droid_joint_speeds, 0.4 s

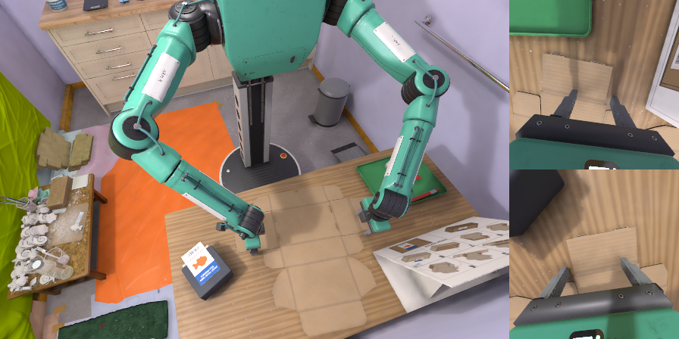R joints 83 33 -123 82 94 -55 -34, 602 -219 24, -8 1 -100, -99 14 8, 100. L joints 74 22 -104 62 87 -70 -56, 678 188 22, -9 2 -100, 99 -14 -9, 64. Torso joints 781. Base. Camera 874 -264 896, -52 14 -84, 30 95 -3

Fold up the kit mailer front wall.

[-0.03, 0.01, -0.02, 0.06, -0.07, 0.04, 0.07, 0.09, -0.03, 0.05, -0.01, 0.11, -0.05, 0.03, 0.07, 0.42, -0.001, 0.000, 0.000, 0.000]
